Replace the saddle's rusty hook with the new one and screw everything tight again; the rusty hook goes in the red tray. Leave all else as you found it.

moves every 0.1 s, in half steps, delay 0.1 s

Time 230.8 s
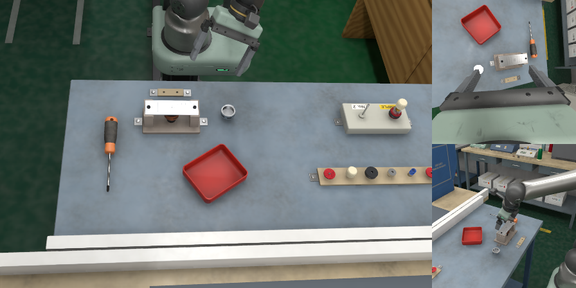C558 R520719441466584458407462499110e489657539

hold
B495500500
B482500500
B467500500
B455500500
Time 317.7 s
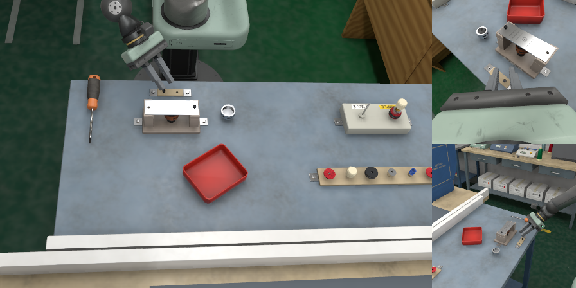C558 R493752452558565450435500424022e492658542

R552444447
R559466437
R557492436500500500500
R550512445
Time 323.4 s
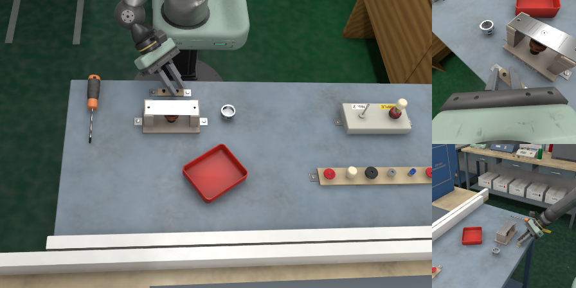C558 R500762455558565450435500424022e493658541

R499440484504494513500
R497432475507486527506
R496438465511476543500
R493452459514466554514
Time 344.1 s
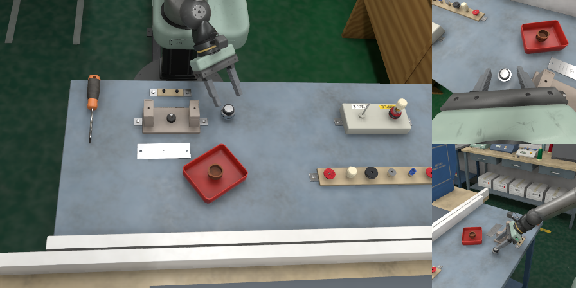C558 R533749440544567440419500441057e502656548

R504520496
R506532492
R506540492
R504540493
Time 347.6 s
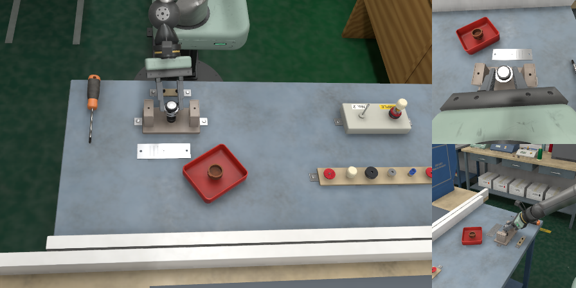C558 R496751430513567426402500482037e498657545

hold
hold
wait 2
R501500499
R501502499
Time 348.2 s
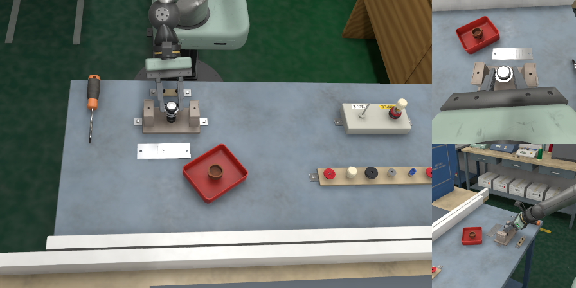C558 R496751430513567427402500482037e498657545

R503506500
R501508501
R500508500
R500508500
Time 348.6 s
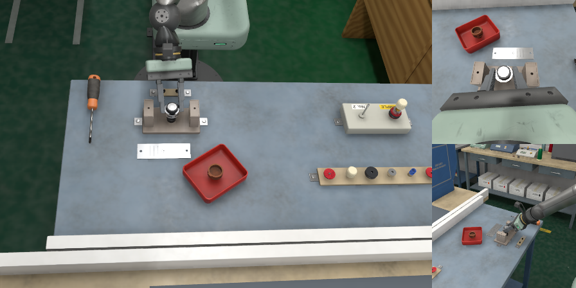C558 R497753430513567427402500482037e498657544

R500510500
R500510500
R500506500
hold
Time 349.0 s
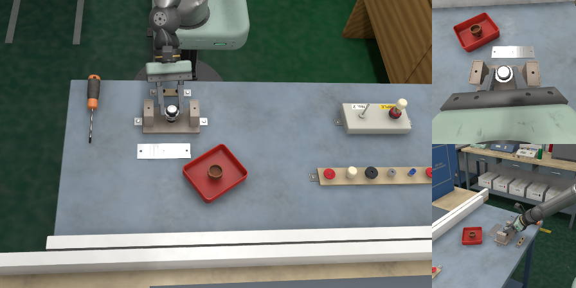C558 R497754430513566426402500482037e498657542

R500502500
hold
hold
R500502500500500500511
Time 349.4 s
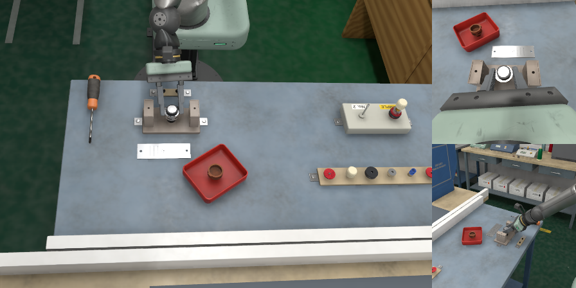C558 R497755430513566426402500482037e497658542

hold
R500500500
hold
R500498500
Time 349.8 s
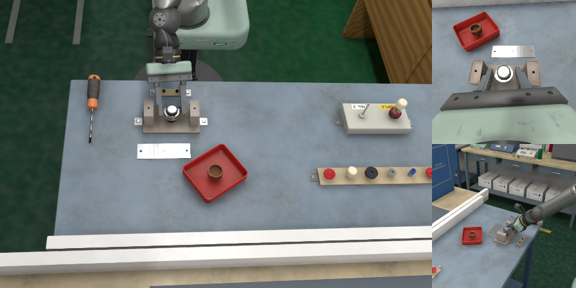C558 R497755430513566426402500482048e497658542

R500490500
R497480500501498501500
R496462493500494506500
R496448482497486514504
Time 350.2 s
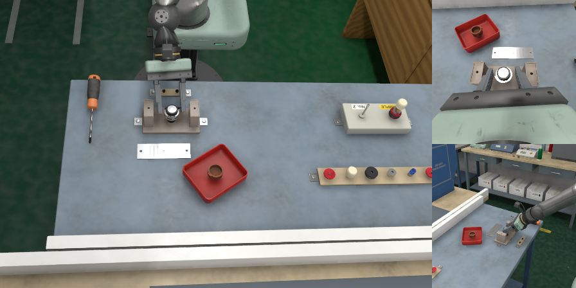C558 R496752430513567427402499481048e498657543

R498452466498464530500
R499466453504440544503
R501488449514422548500
R501508455524412547500
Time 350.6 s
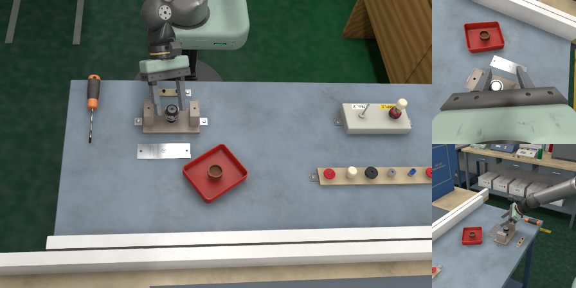C558 R496742422520572434417476449055e497658542

R496524462533412543500
R492532469541420541500
R492540472543430544500
R489544474542442546500
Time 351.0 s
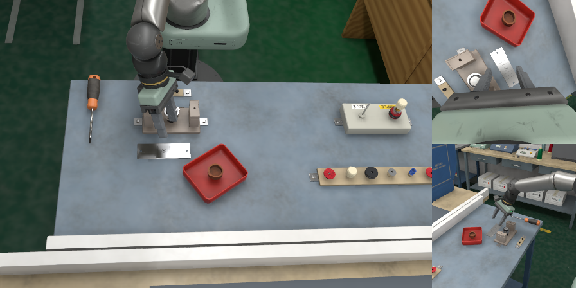C558 R495747414526591467467476409055e493666519

R489548480533458540500
R492548486522472531500
R496534490513484519500
R500522494
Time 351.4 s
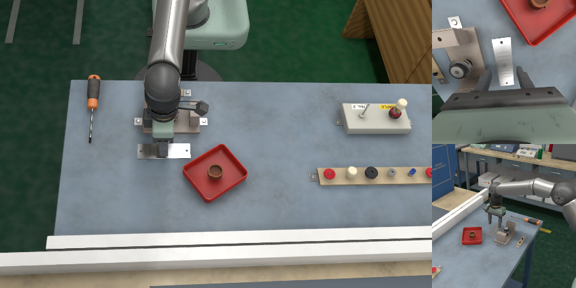C558 R493758410501600499506499400055e497679499

hold
R500502500500500500500
R500500500
hold
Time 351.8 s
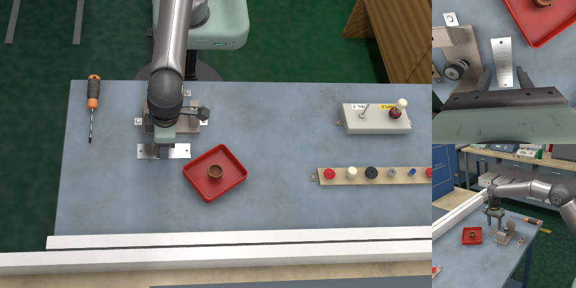C558 R493760409500600500507500400055e498681497

R500502500
R500508500
R500516500
R500524500
R500526500
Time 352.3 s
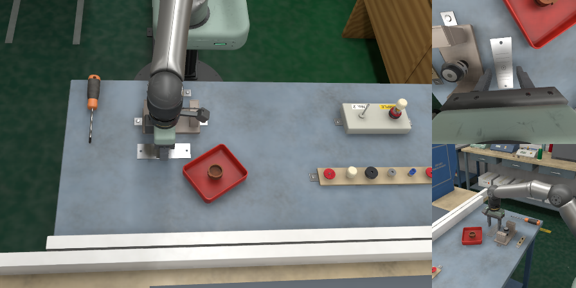C558 R493761409500600500507500400055e498681497

R500518500
R500510500
R500504500
hold
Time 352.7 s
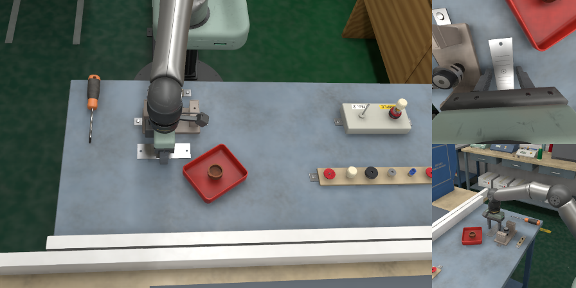C558 R493766409500600500507500400055e498682496

R500502500500498500460
R500502500500498500460
R500502500500500500460
R500502500500500500490
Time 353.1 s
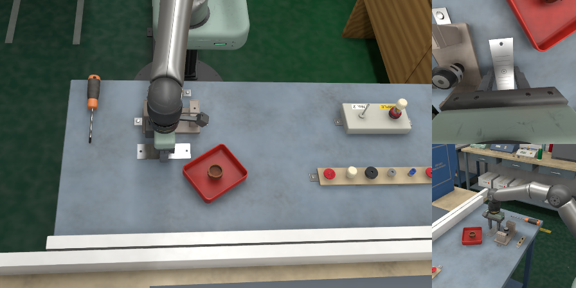C558 R493766409500600500508500400043e498682496

R500502500500500500490
R500502500500500500490
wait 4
R499490501e493496504
R500472503e493492510
R501444507
R503424514
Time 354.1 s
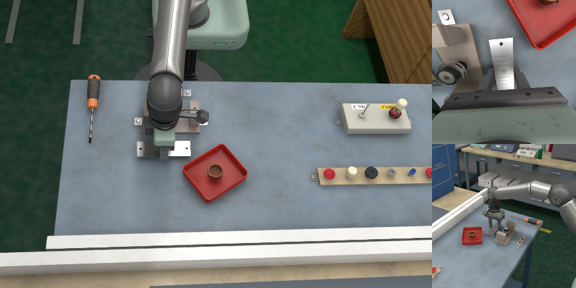C558 R493763409500600500508500400043e497681497

R502414531
R505416548
R511442565
R512472575
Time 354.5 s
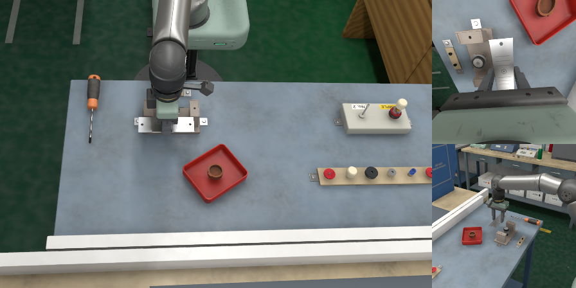C558 R494746416500600500508500400043e498674506

R509500567500502500500
R507520550
R505528528
R503522514
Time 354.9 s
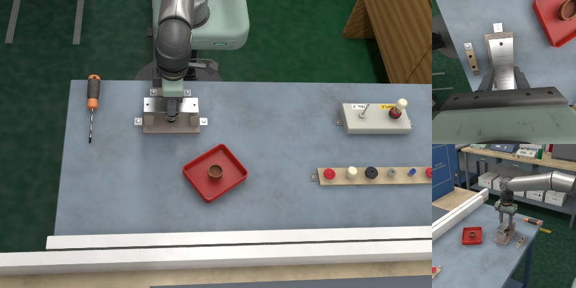C558 R496746431500600499507499400043e499666519

R500514506
R501508501
hold
R500500500
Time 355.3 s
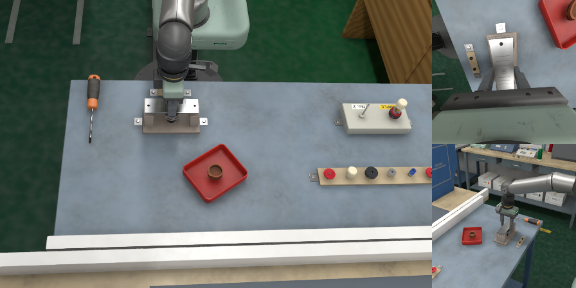C558 R496749432500600500507500400043e500665519

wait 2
R500500500
R500502500
R500504500
R500504500
R500504500
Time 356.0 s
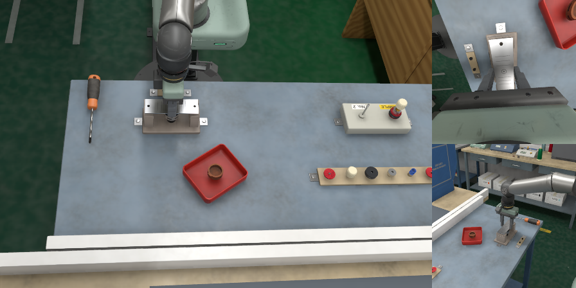C558 R496749432500600500507500400043e500665519

R500506500
R500506500
R500504500
hold
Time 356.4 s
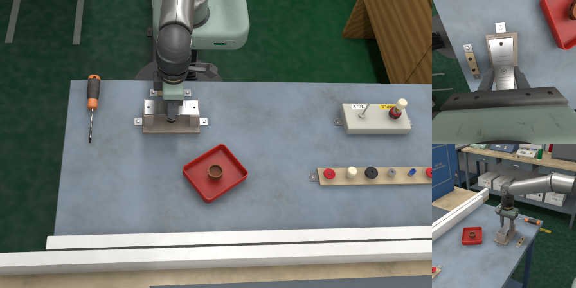C558 R496750432500600500507500400043e500666519

hold
R500502500500500500514
hold
hold
hold
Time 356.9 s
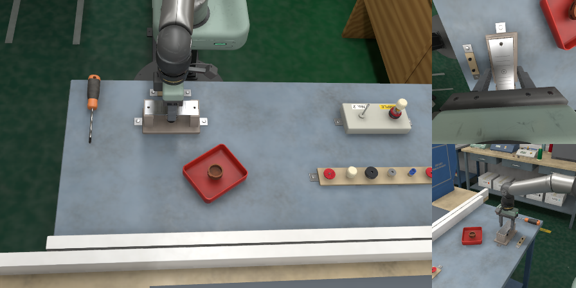C558 R496751432500600500507500400057e500666519

R500496500
R500492500
R503482511496508493500
R505470531486524480500
R505470548478540463493
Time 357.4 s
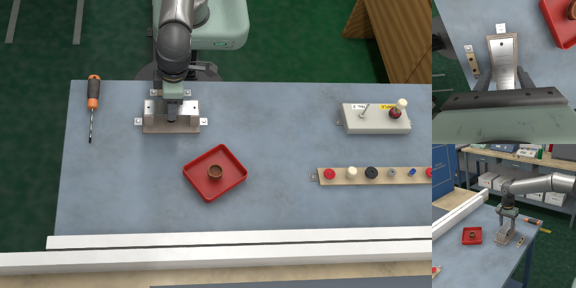C558 R496749433502600499505498400057e499665521

R506484555474550450500
R508502554477554442482
R508516554480554436500
R507534547484548438489
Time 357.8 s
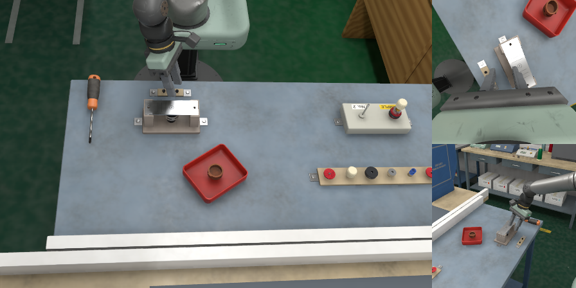C558 R498745443527594478472486405037e497658541

R507548541489540446500
R507554530495526460500
R505550520497514477500
R506540509499506490500
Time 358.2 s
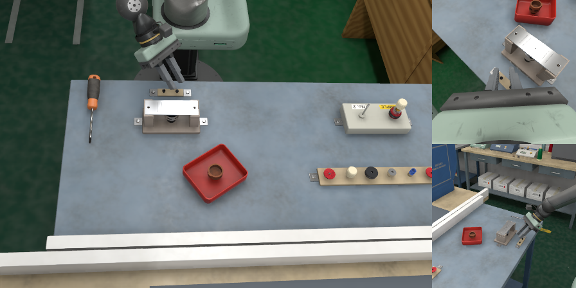C558 R499755454554571454437498422022e496657546

R506526503
R503518500
R501510501
R501506501
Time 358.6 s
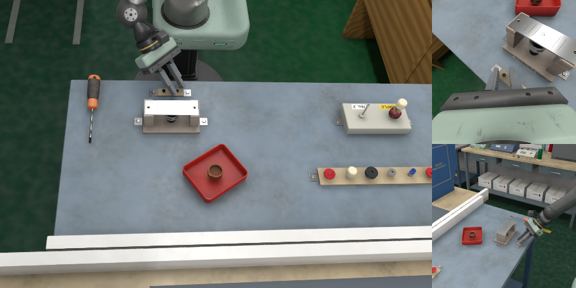C558 R500761455555568452435500424022e494658542

hold
hold
hold
R500498500500500500478
hold
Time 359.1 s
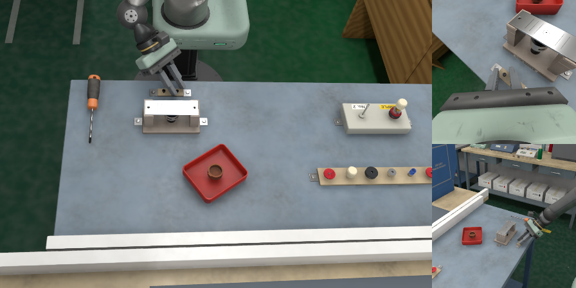C558 R500762455555568452435500424022e494658541

hold
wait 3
R500498500
R500494500
R500486500
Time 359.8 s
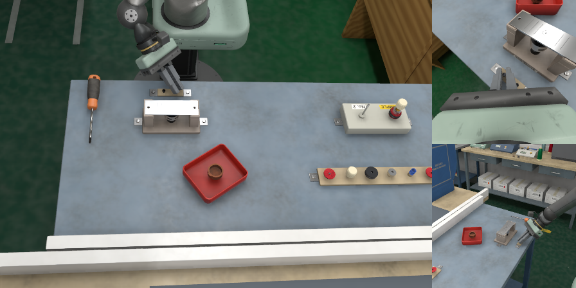C558 R500762455555568452435500424008e494658541

R501478496
R506452486
R514428472
R526426452
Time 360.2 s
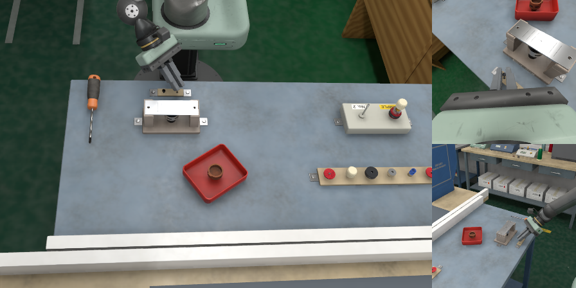C558 R501756454555568452435500424008e495657545

R533438434
R538462427
R536486431
R527504448
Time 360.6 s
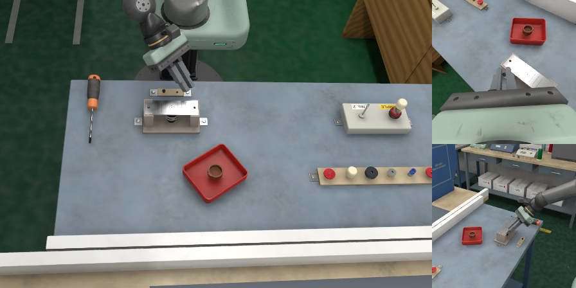C558 R508743441555569453435500424008e497657544

R517512469
R507512485
R501508493
hold
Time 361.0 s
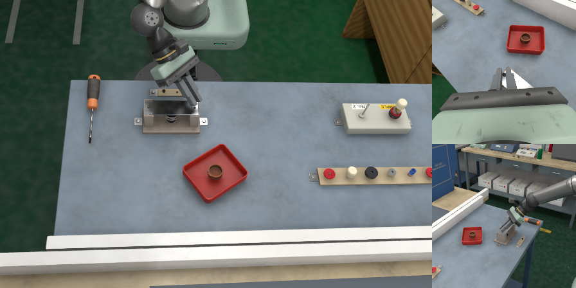C558 R512744432555568452435500424008e496659537

hold
R500500500
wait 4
R500504500
R500506500
R500508500
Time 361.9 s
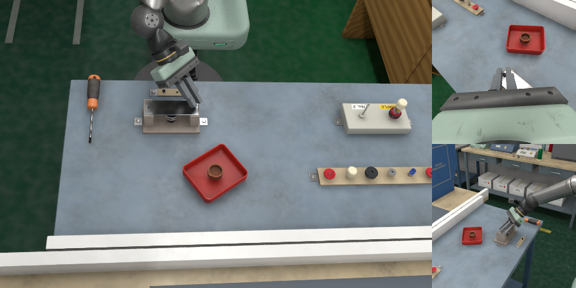C558 R512745432555568452435500424008e496659536

R500508500
R500506500
R500504500
hold
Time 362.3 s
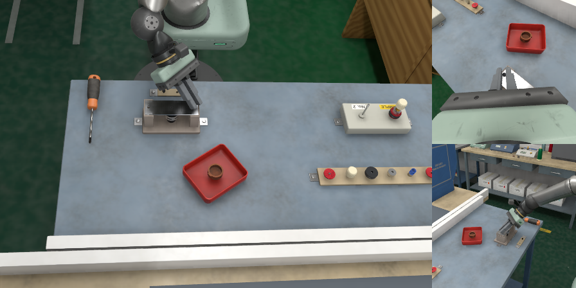C558 R512747432555568452435500424008e496659535

R500502500
hold
hold
R500500500500500500514
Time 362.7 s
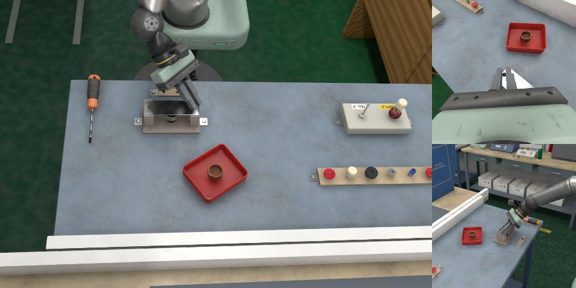C558 R512747432555568452435500424008e496659535

hold
hold
hold
R500498500
R500494500
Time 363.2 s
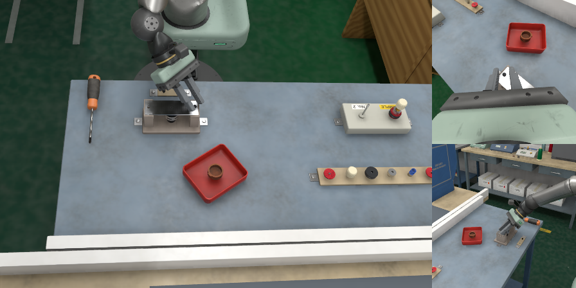C558 R512747432555568452435500424022e496659535

R496488504
R476478524
R454474548
R437492567
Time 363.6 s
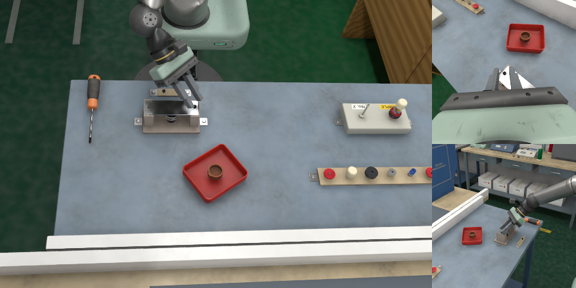C558 R510744434555568452435500424022e496659538

R431518573
R438546566
R451564553
R469566534
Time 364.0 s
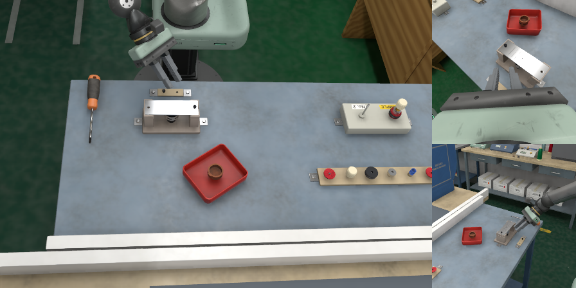C558 R497746448555568452435500424022e495657545

R483558517
R493544507
R497528503
R501516501
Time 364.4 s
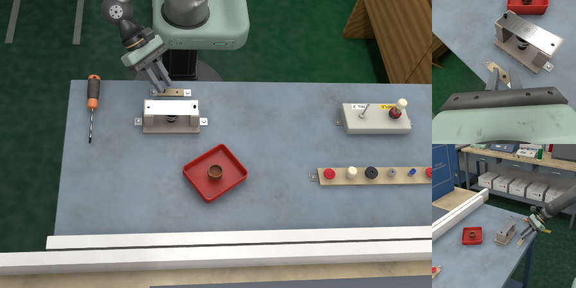C558 R491760454556568452435500424022e491659540

R501508499
hold
R500500500
hold
